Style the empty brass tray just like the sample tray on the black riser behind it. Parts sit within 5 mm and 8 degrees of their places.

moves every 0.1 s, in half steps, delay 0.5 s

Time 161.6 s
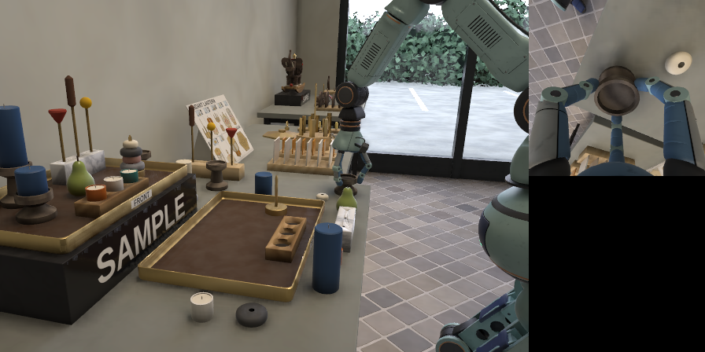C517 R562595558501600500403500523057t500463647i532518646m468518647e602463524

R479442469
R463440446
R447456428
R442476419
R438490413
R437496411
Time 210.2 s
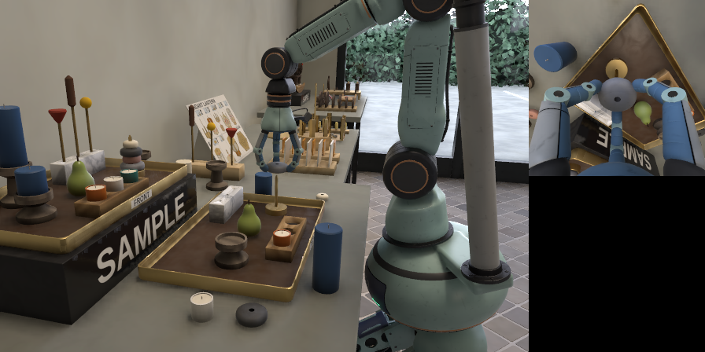C517 R508572514499600500503500400051t500468646i529517646m470517646e582474484

R498514505
R498516504
R499514502
R500516500
R500522500
R500534500
R502546501
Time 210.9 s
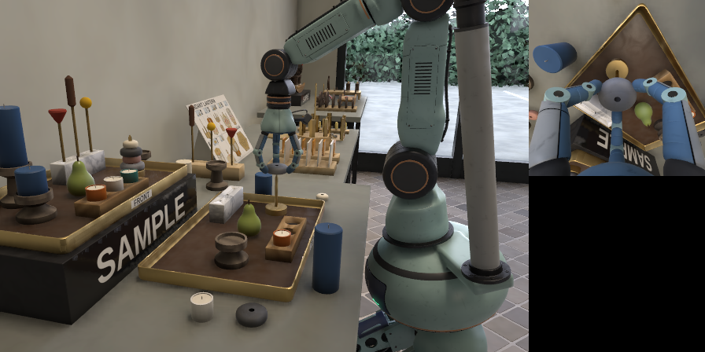C517 R508574514499600500503500400051t500468646i529517646m470517646e581474485

R500550500
R500552500
R500552500
R500548500
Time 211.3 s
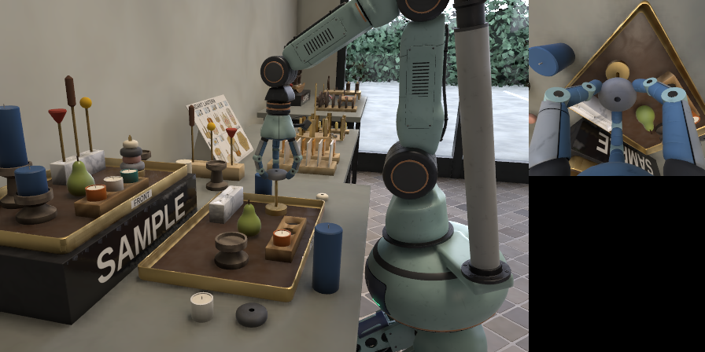C517 R508578514499600500503500400051t500468646i529517646m470517646e579474486

R500536500500502500500
R500522500
hold
hold
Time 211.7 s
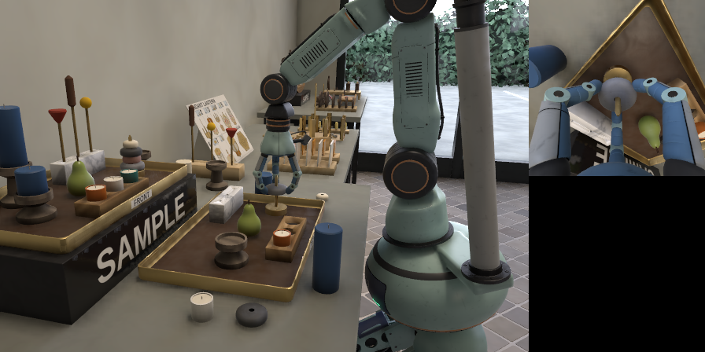C517 R508589514500600500503500400051t500468646i529517646m470517646e573475488

R500502500t500508498i488495497m511494497
Rt500503499i496498499m504498499
Rt500499500i501500500m499501500
Rt500497500i503501500m497502500
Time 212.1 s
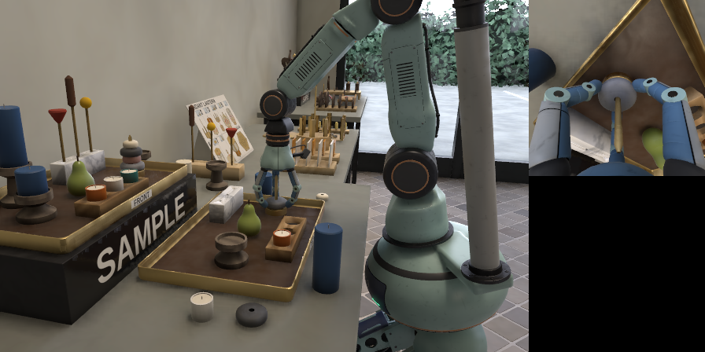C517 R508597514500600500502500400051t500468646i529517646m470517646e567475490

Rt500495500i504502500m496502500
Rt500492500i506504500m494503500
Rt500494500i504503500m497502500
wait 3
R500474500
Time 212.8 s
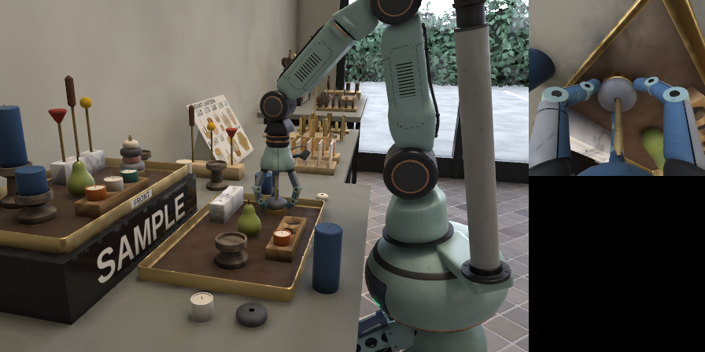C517 R508597514500600500502500400057t500464646i532518647m467519646e567475490

R501446498
R496422494
R491406485
R480406467
R469418447
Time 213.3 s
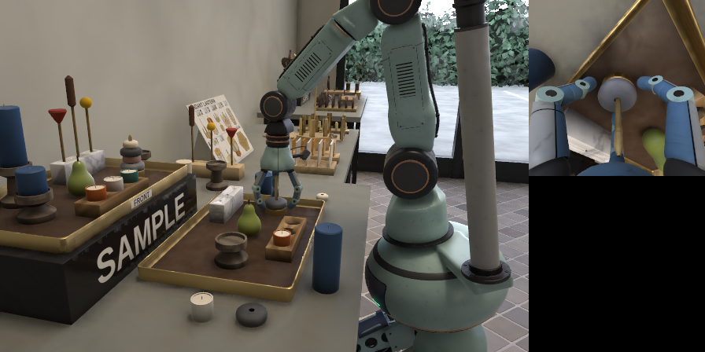C517 R508597514500600500502500400067t500459646i536521647m464521646e567475490

R454442427499498497500
R446470415
R442496409
R442512404
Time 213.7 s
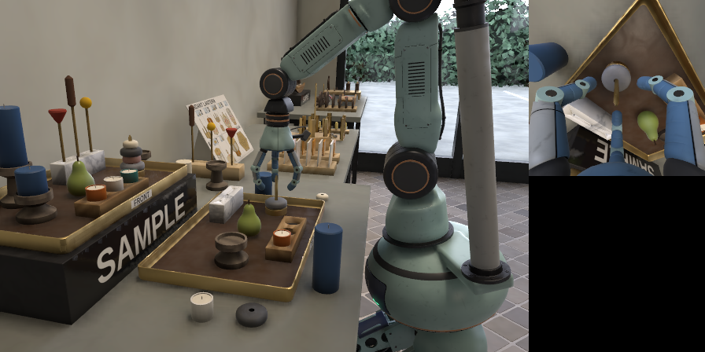C517 R507581513499600500502500400067t500459646i536521647m464521646e578474487

R444524405
R447528402
R452528400
R457528400
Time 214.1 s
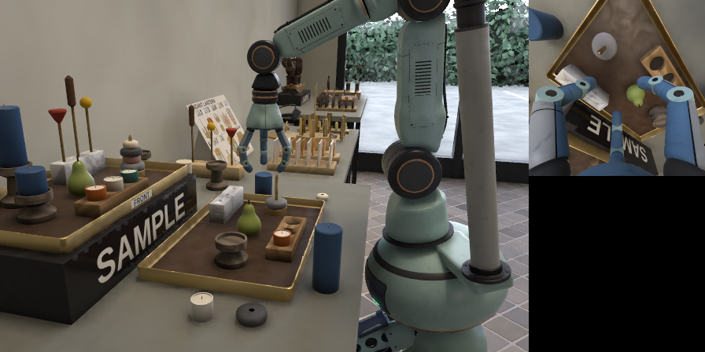C517 R498568498500600501503501400067t500459646i536521647m464521646e578474489

R464528399
R468528394
R475528395498500499500
R480530393
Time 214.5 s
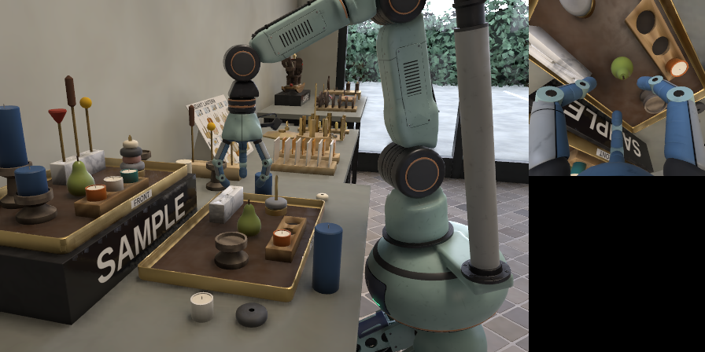C517 R486572478501600501503501400067t500459646i536521647m464521646e565476491

R485530391
R489528392
R491526391
R494526390
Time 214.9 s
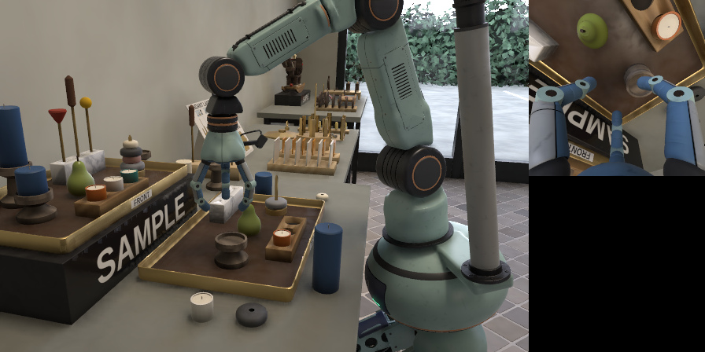C517 R478577455500600501503501400067t500459646i536521647m464521646e552480485

R496526395
R496526400
R495520421
R496514444
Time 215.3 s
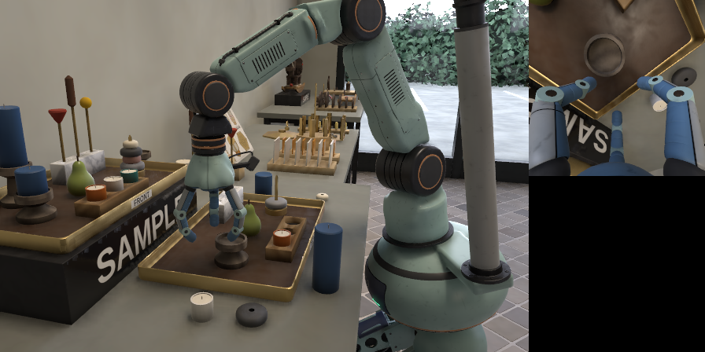C517 R475583432501600501503501400067t500459646i536521647m464521646e541486475

R500506471
hold
hold
R499500502
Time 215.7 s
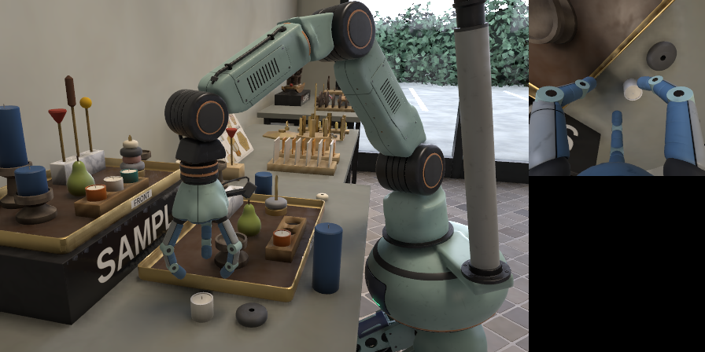C517 R473588410501600501503501400067t500459646i536521647m464521646e534495462

hold
hold
hold
R501522503t500509500i496498500m504497500
